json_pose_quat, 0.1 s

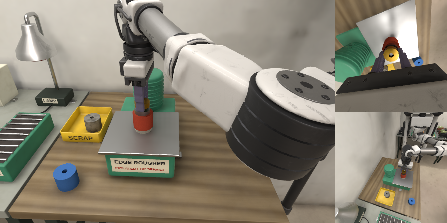R 704 -81 188, 0 0 -100, 10 99 0, 36. Base. Camera 636 405 480, 0 -84 -55, -100 -1 2
{"arm": {"position": [0.704, -0.081, 0.188], "rotation": [0.001, -0.051, -0.999, -0.001], "gripper": 0.036}, "base": [0.000, 0.000, 0.000]}

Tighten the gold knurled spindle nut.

{"arm": {"position": [0.705, -0.081, 0.189], "rotation": [0.001, -0.308, -0.952, -0.001], "gripper": 0.000}}
